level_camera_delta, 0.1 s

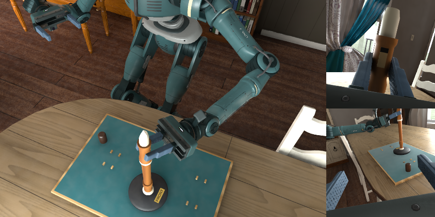R -350 595 815, 70 7 -71, -71 -7 -70, 110. L -36 569 317, -78 -27 -57, -59 0 81, 25. Base. Camera 846, 1 79 62, 100 -1 0

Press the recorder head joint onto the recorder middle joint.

R500500500 L500502500500500500475 B500500500
